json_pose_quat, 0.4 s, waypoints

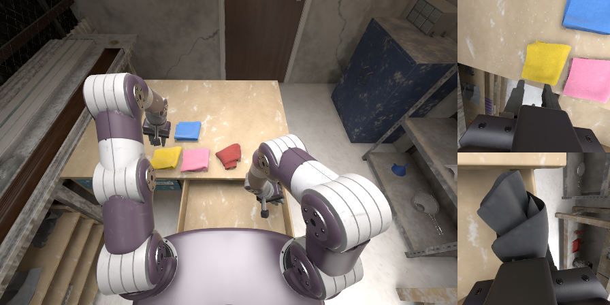R 323 -214 843, 1 -56 -83, 3 -83 56, 16. L 530 301 990, 6 26 -96, 1 -96 -26, 35. Base. Head 0 55. Camera 15 1 1649, 57 0 -82, 0 -100 0
{"right": {"position": [0.323, -0.214, 0.843], "rotation": [0.293, 0.956, 0.017, -0.001], "gripper": 0.016}, "left": {"position": [0.530, 0.301, 0.990], "rotation": [0.133, -0.991, 0.000, -0.031], "gripper": 0.035}, "base": [0.000, 0.000, 0.000], "head": [-0.001, 0.961]}

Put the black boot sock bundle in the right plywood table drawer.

{"right": {"position": [0.322, -0.223, 0.776], "rotation": [0.299, 0.954, 0.004, -0.001], "gripper": 0.009}, "left": {"rotation": [0.133, -0.991, 0.000, -0.030]}, "head": [-0.003, 0.961]}
